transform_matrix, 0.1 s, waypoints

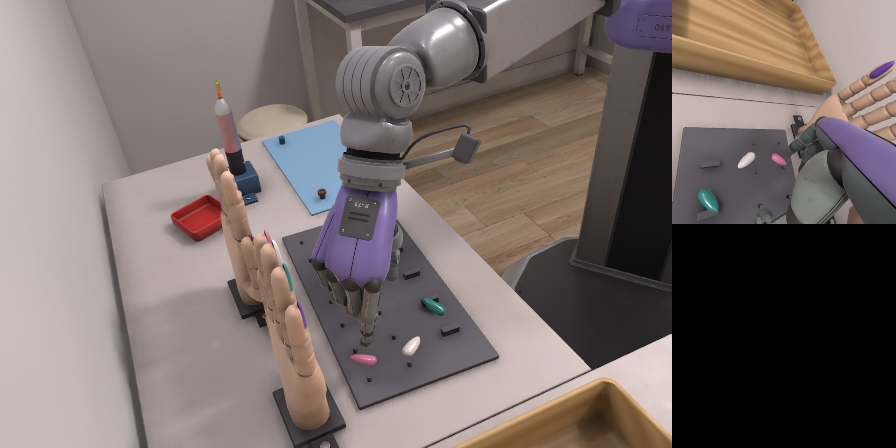R 750 -201 856, -16 -6 -98, 97 16 -17, 43, tips 15 5 121, 15 90 122, 6 36 87, -9 31 79, -19 33 70. Base. Camera 1126 35 1312, -64 -47 -61, -52 85 -11
matrix: -0.171 0.972 -0.163 0.750 0.985 0.164 -0.056 -0.201 -0.028 -0.171 -0.985 0.856; gripper: 0.043; thumb: 0.015 0.005 0.121; index: 0.015 0.090 0.122; middle: 0.006 0.036 0.087; ring: -0.009 0.031 0.079; little: -0.019 0.033 0.070
base: 0.000 0.000 0.000

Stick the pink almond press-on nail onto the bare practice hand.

matrix: -0.170 0.971 -0.166 0.750 0.985 0.165 -0.047 -0.202 -0.018 -0.172 -0.985 0.855; gripper: 0.042; thumb: 0.015 0.006 0.120; middle: 0.006 0.037 0.087; ring: -0.009 0.031 0.078; little: -0.018 0.033 0.071
